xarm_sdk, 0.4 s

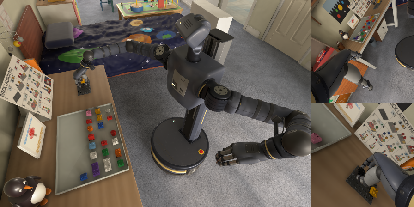R 572 -509 85, 0 0 -100, 100 2 0, 14, tips 15 27 124, 15 66 125, 6 45 63, -10 42 56, -22 42 51. L 223 470 284, 0 0 -100, -71 70 0, 96, tips 15 12 123, 21 -106 124, 4 -106 125, -13 -107 122, -28 -104 102. Base. Camera 635 535 902, -37 -56 -74, -84 54 2
right.set_servo_cartesian([572.2, -508.9, 85.1, 179.9, 0.0, 91.3])
right.set_gripper_position(124)
right.move_thumb(15.1, 26.6, 123.9)
right.move_index(14.8, 66.3, 124.9)
right.move_middle(6.5, 44.9, 62.8)
right.move_ring(-10.0, 42.2, 56.1)
right.move_little(-21.8, 42.0, 50.7)
left.set_servo_cartesian([222.5, 469.9, 284.0, -179.8, -0.1, -134.8])
left.set_gripper_position(850)
left.move_thumb(15.1, 12.0, 123.1)
left.move_index(21.1, -105.7, 124.2)
left.move_middle(4.0, -106.2, 125.3)
left.move_ring(-12.5, -106.9, 121.6)
left.move_little(-28.1, -104.4, 102.2)
base.move(0.0, 0.0, 0.0)

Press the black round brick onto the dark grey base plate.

right.set_servo_cartesian([568.8, -564.1, 56.3, 179.5, 0.6, 91.8])
right.set_gripper_position(4)
right.move_thumb(18.5, 60.9, 109.9)
right.move_index(21.5, 32.1, 109.8)
right.move_middle(6.5, 44.3, 62.6)
right.move_ring(-10.5, 41.7, 56.8)
right.move_little(-21.0, 41.3, 51.3)
left.set_servo_cartesian([222.4, 469.9, 284.0, -179.8, 0.0, -134.8])
